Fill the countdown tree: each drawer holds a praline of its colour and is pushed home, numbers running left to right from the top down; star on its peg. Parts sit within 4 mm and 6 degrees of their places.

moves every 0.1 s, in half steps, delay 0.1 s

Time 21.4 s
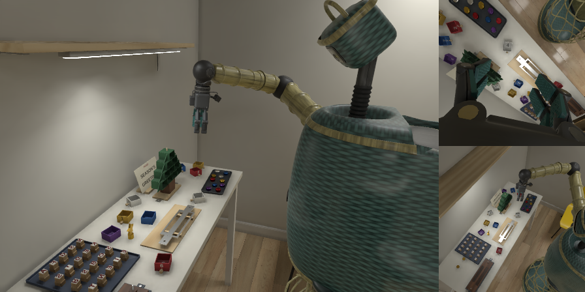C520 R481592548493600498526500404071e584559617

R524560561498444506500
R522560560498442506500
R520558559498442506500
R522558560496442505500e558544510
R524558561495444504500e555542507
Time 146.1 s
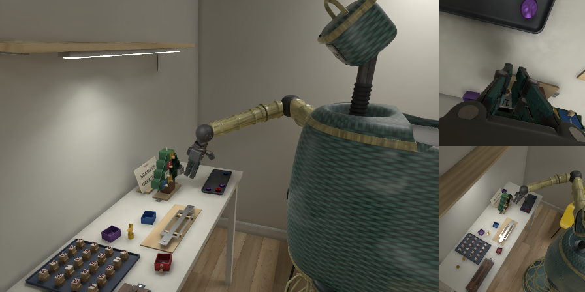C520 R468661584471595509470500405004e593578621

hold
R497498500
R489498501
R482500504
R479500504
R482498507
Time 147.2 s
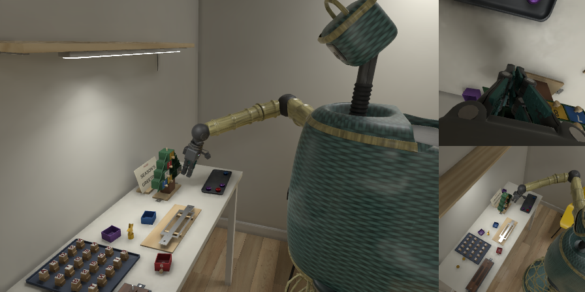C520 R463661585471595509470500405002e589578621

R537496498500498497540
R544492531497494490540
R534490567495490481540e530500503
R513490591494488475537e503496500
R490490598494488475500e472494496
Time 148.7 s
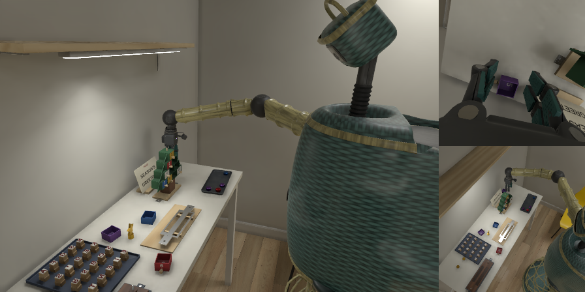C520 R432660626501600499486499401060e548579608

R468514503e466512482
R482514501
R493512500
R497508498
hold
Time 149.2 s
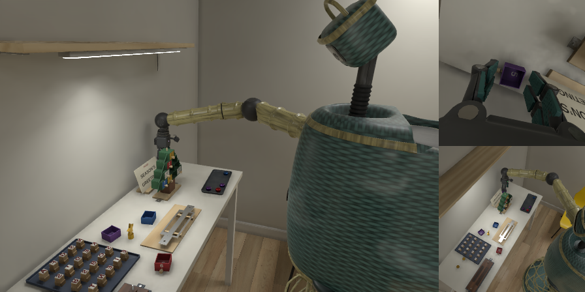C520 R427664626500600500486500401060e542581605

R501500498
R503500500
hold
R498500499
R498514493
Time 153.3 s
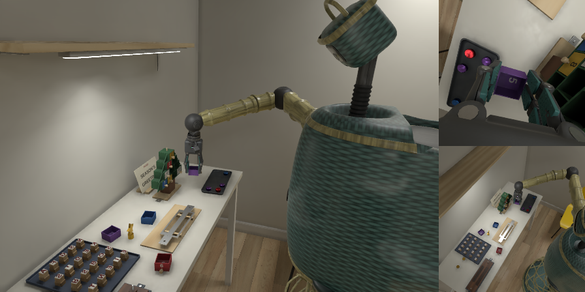C520 R471653567500600500401500517048e575568617

R489562436500526500500e453516489
R494572468499512502500e468528493
R499564489e486528499
R500548497499502502500e493520500
R501534498e496514499
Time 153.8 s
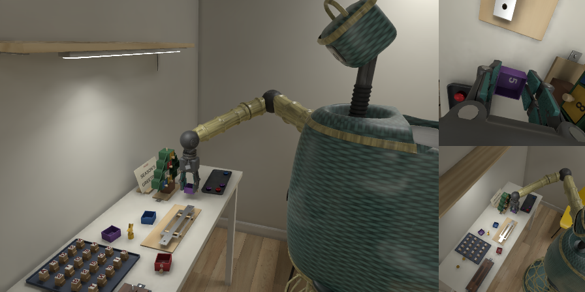C520 R469668557500600500404500529048e567574615

R500522497e497508500
R500514500e497508500
R502510501
hold
R500500500500500500511
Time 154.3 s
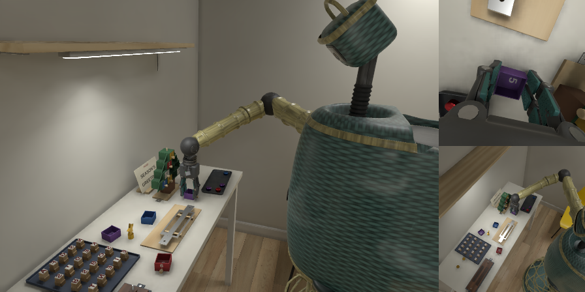C520 R469673557500600500405500530048e566576615

hold
hold
hold
hold
hold
R503476500501498498500
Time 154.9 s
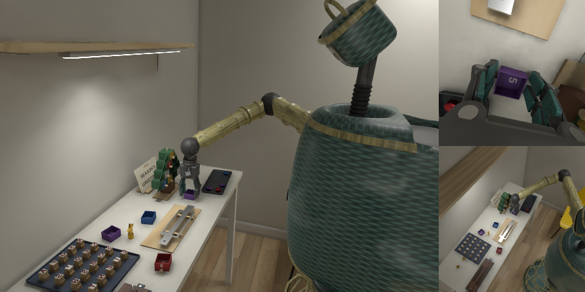C520 R469673558500600500405500530060e566576615

R506454505503492500500
R519440517508476499500
R536440532514460498474e541474509
R543456543517450498500e551482512
R546478545520446497500e551490512
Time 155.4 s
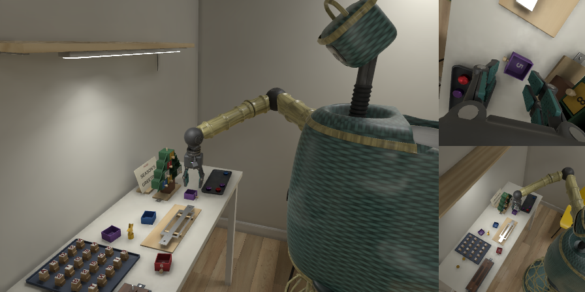C520 R476660564499600509400499502037e575569617

R545490547520444500500e560496514
R543498546520444503500e569504515
R544508544519446505500
R541520542518448506500
R531530532514460505500
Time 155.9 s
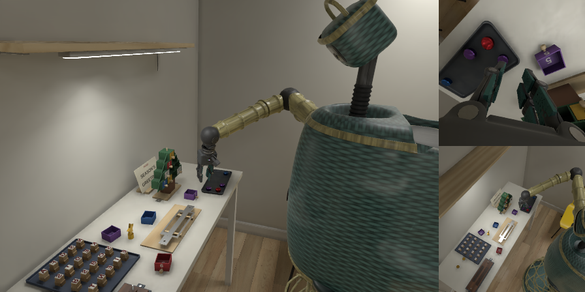C520 R488661577487596524412500452034e594570621

R521534519508474503500
R510532510503488502500
R503524502502496501500
R501516498
R501510498
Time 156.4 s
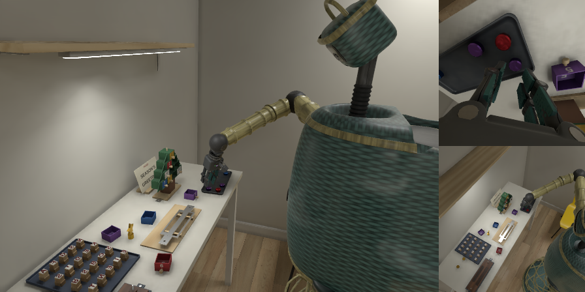C520 R491668579482595525419500441034e599573621

hold
R498500499
hold
hold
R497508500
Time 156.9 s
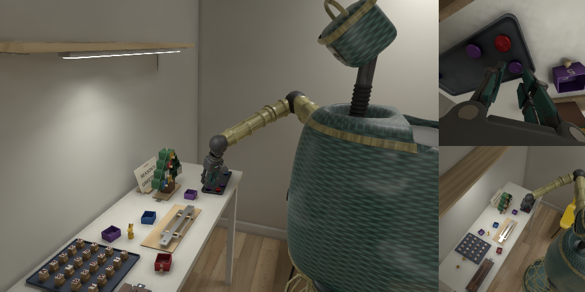C520 R491669579482595525419500442034e599573621

R494516501
R494518501
R496512502
R499508502
R499506502
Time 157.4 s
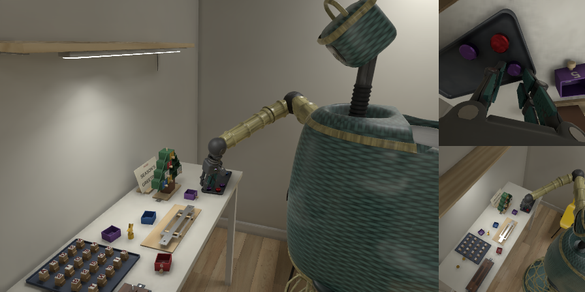C520 R489673580482595525419500442034e596574621

hold
hold
R501500498500500500489
hold
hold
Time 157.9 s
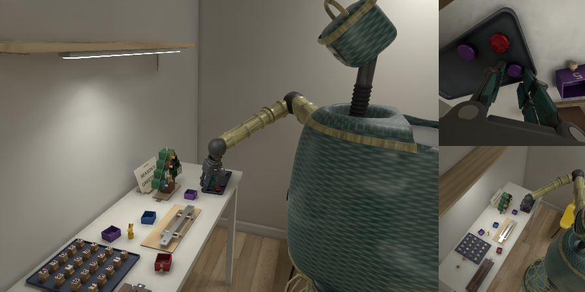C520 R489673580482595525419500442026e596574621

hold
hold
hold
R498478499e507500500
R498452496500498500500e513492500
R488428486500488500500e507478498
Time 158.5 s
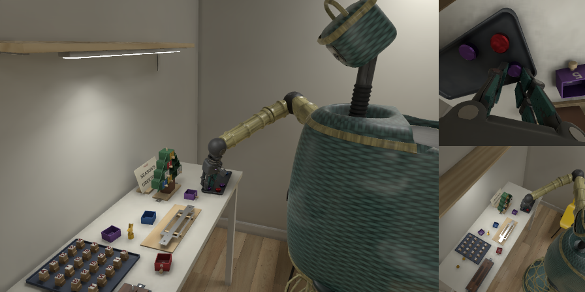C520 R489670580482595525419500441025e598574621

R475418473501476498500e498470499
R457432457501462498500
R444458444500450500500
R441482442500448500500
R446494446500450500500
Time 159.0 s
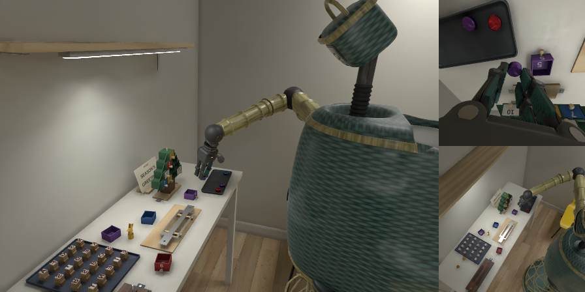C520 R479654570475595518442500418025e590566620

R457502454500460500500e459498494
R468506466499470502500
R480508480499480502500
R487510487500488500500
R493510492500494500500
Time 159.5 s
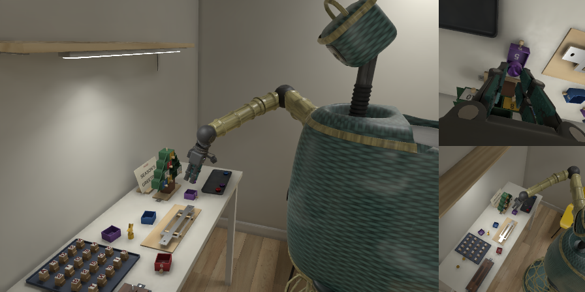C520 R470656561471595510470500405025e582566618

R498508496
hold
hold
hold
hold
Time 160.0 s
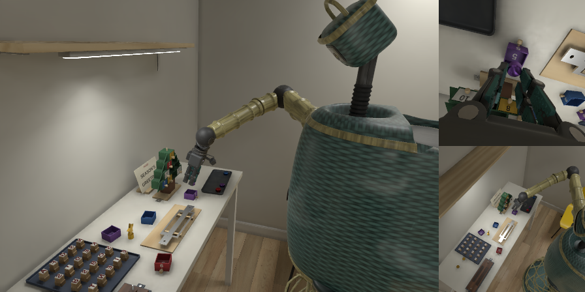C520 R469657560471595509470500404025e581566618

R494516501
R489532504500502500500
R490538503
R497534500
R500524500
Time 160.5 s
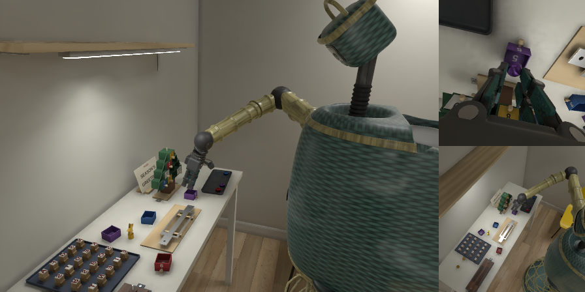C520 R468665561471595509470500405025e578568618

R500516500e499514502
R498512499
R501508498
R500502497
R501500498500500500503
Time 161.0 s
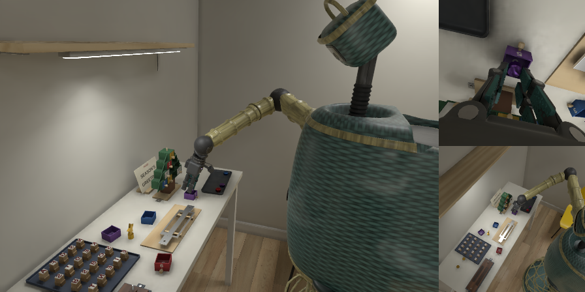C520 R468667561471595509470500405025e578570618

R500500500
R500500500500500500531
hold
hold
hold
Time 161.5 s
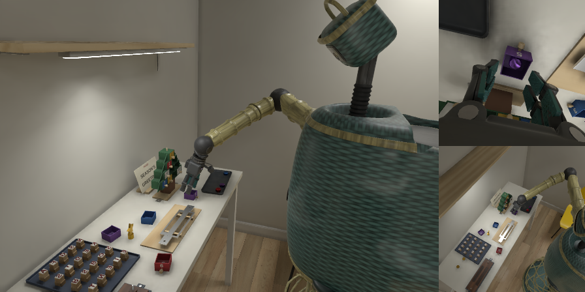C520 R468668561471595509470500405058e578570618

hold
hold
R518510493
R538522486
R547526485
R544524486500498500500
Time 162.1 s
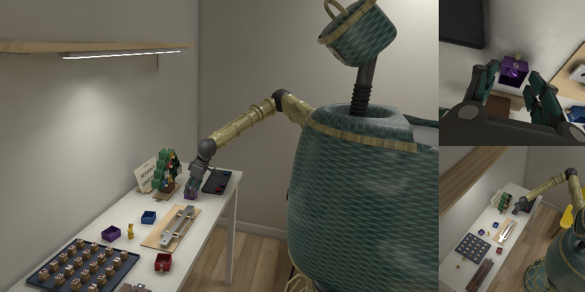C520 R475672559471595509470500405058e581572619

R533520487
R522514491
R514508495500500500500
R508504496
R504502498
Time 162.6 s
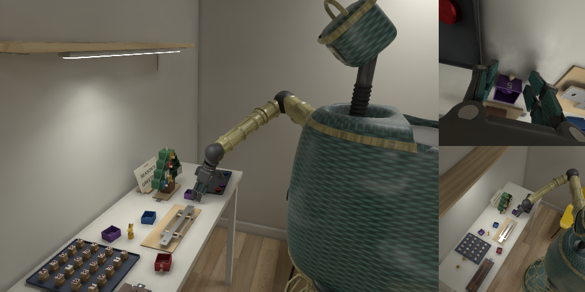C520 R480675557470595509470500404058e584574620

hold
R500500500500500500485
hold
hold
hold
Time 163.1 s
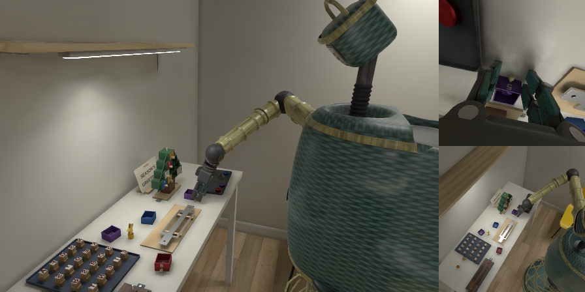C520 R480675557470595509470500404047e584574620

hold
R500498497500500500496
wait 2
R500500500
R500496500e504506501
R500478500
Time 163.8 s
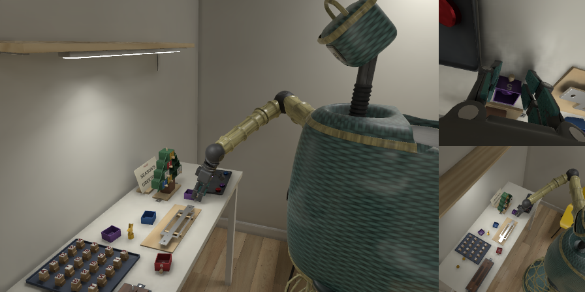C520 R480674557470595509470500405046e585574620

R500454500
R497424500
R494404501e523466500
R483404509e514468498
R471416518e505468496
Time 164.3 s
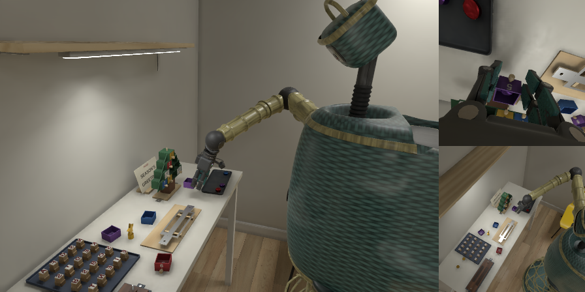C520 R479655558470595509470500404046e589567620

R463444519e491476495
R459472517e481486495
R466490512e478492496
R477496507e481498495
R486498505
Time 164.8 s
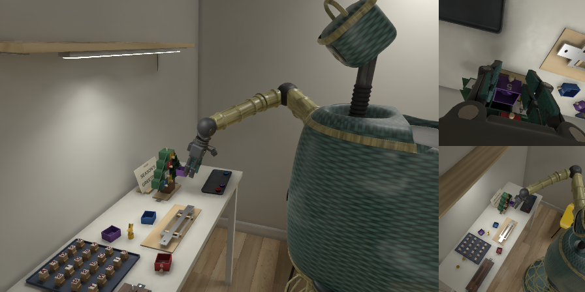C520 R470647562471595509470500404046e585563619

R490498503
hold
R498500499
hold
hold
R489500501
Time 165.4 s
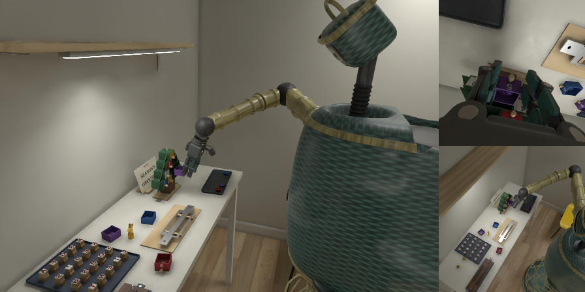C520 R468647563470595509470500404046e584563618

R478502506500498503500
R475502506
R480500507
R486498505
R492500501
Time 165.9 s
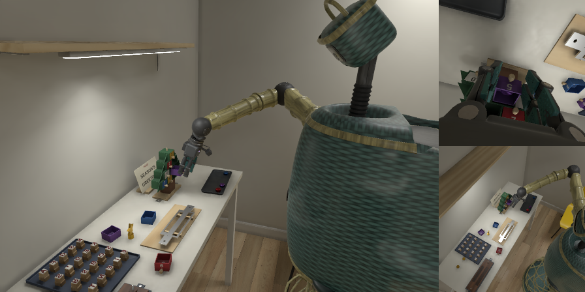C520 R463647565469595509471500404046e581562618

R496500499
hold
hold
R489498501
R479500504
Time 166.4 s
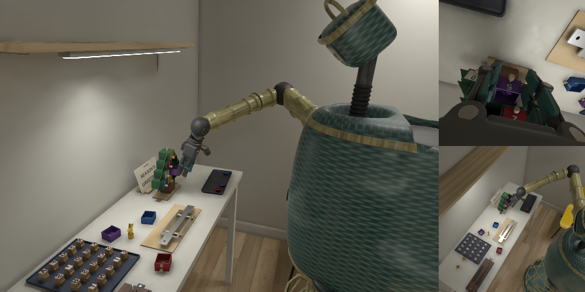C520 R462647565469595509471500404046e580562617

R475502506
R478500506e487504497
R484498505e487508497
R489500501
hold
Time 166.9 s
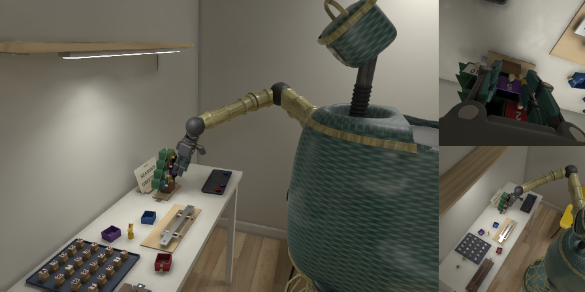C520 R456648567469595509471500404046e576563617

R498500499500500500510
R500498500500500500509
hold
hold
R502500497
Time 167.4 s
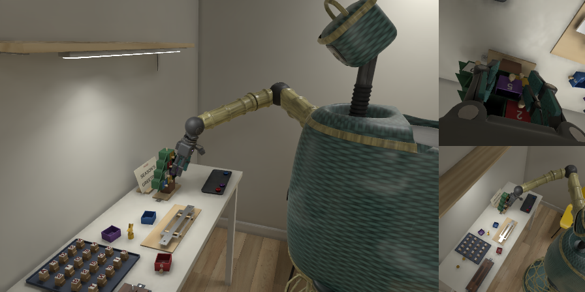C520 R456648567469595509471500404056e576563616

R516508492
R529516489501502498500
R533518490
R526514492
R514508495498500499500
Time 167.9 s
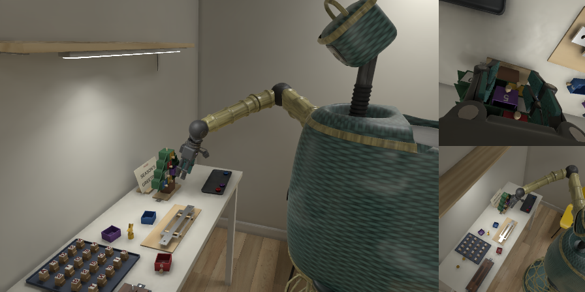C520 R462651565470595510470500405056e579564617

hold
hold
R500498497500500500460
R501498498500500500460
R501498498500500500460
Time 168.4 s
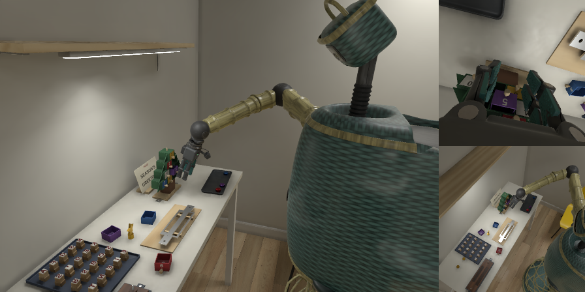C520 R463651565470595509470500404017e580564618

R500500500500500500477
hold
hold
R498498499
R489498501
R476500504
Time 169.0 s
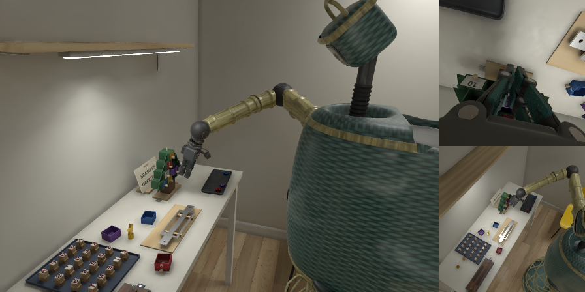C520 R463651565470595509470500404004e579564617

R474500505
R478500506
R486498505e491506498
R490498503
hold
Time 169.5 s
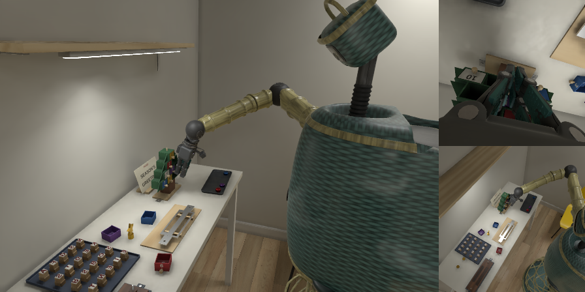C520 R457651566470595509470500405004e575564616

hold
hold
R516500489500496500500
R533502477501492498500
R540504458501476496500
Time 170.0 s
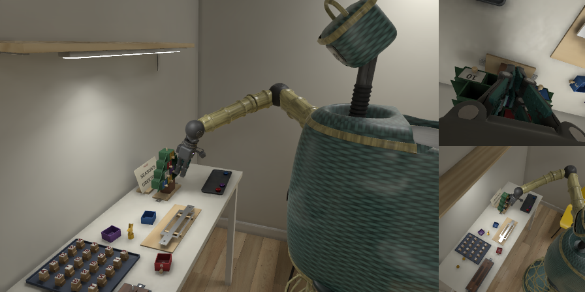C520 R459652565471595508472500404004e577563617

R536504440499460494540e504504501
R520506432499450492540e485502496
R502510431499446489540e465496490
R488510433501444488535e447496484
R482508435503444490500e441496482
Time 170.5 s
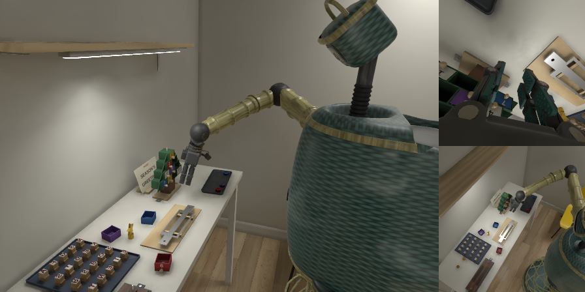C520 R465654549476597497514500401050e571563615

R478506437503444490500e434494477
R474508439503444490500e430494474
R468510440505446491500e423500469
R460510441506446492500
R452508441505444494500
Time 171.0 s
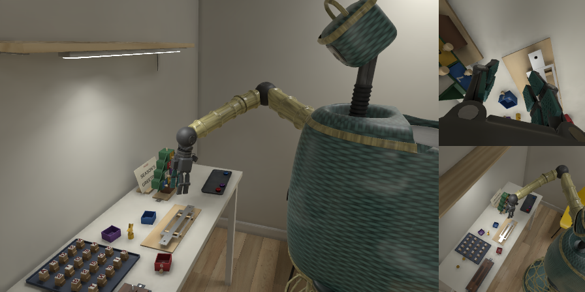C520 R456656531490599492566500425057e550562607

R446508443506444495500e414502451
R437510444509444495500e410508446
R432512448509446495500e411510442
R429512451508448496500e416508438
R436516456508454499500e427510441
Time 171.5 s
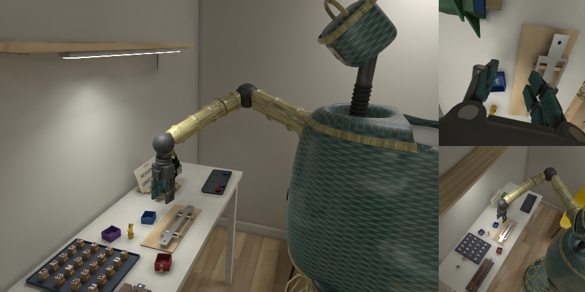C520 R439659516500600496595499468057e526564592

R447516464507462500500e442510450
R464516475504474501500e461508465
R478516486502484501500e476510479
R489516491502492501500e487510490
R495512496502496501500e494506495
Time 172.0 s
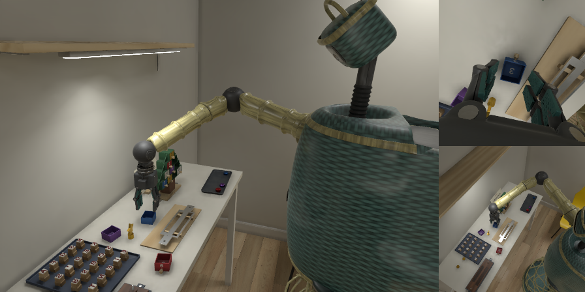C520 R429663510501600499599499490057e516566583

R500508497e498504499
R500504500
hold
R502500501
hold
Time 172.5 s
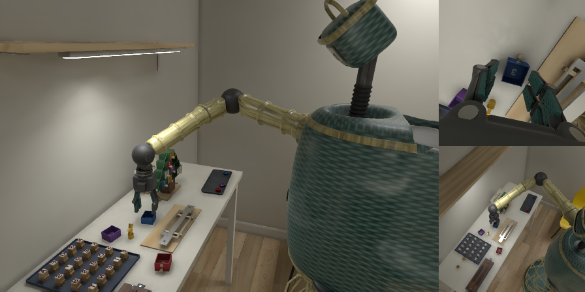C520 R429665510500600500600500491057e515567582

R501500498
R507514498
R511528499500502500500
R508534499
R501530498e497520500
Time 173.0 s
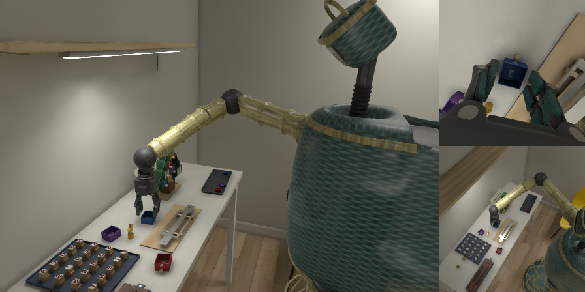C520 R431671510500600500600500490057e515569583

R500524497
R500516500
R500510500
R501506498
R501504498
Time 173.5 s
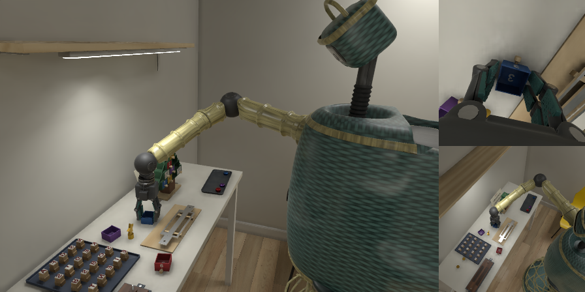C520 R431675510500600500600500490057e515572582

hold
R500500500500500500485
hold
hold
hold
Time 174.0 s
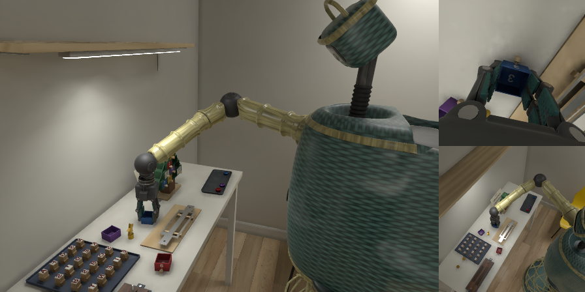C520 R431675510500600500600500490047e515572582

hold
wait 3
R501476498
R504450501500502500500e513478510
R514426511500516500500e527464521
R529420522500530500500e539450528
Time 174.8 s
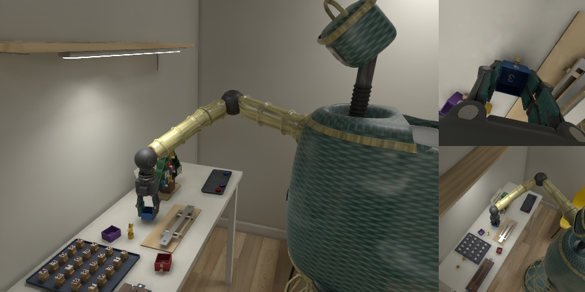C520 R432665510500600500599500485047e517567584

R544432534500544500500e550454536
R555456540498554499500e557466541
R557480544498558499500e557478541
R556492546501560498500e557488541
R555500547501560498500
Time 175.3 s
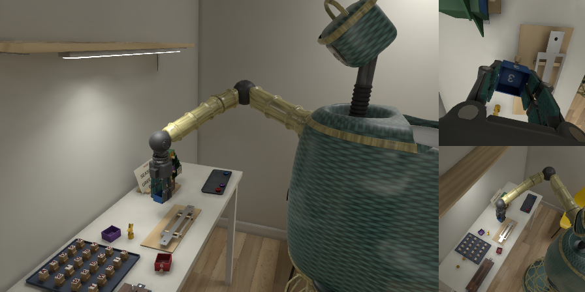C520 R446655521499600500580501440047e533558595

R552500550498560499500
R550498556498560499500e562494538
R548500559501560498500e562500538
R542500563501560498500
R539500568500560500500
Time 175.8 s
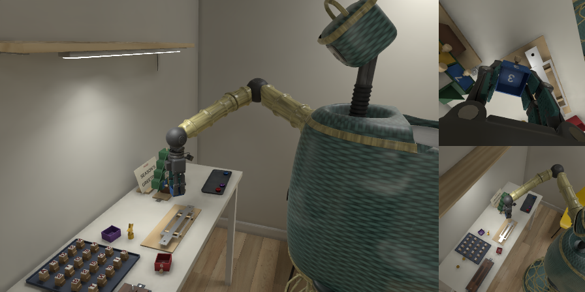C520 R459655537500600500535500406047e549557605

R536500571500558500500e567500531
R533502576500558500500e564508529
R531510577501560498500e562510528
R528524572501556498500e553514523
R521548549500540500500e529524515
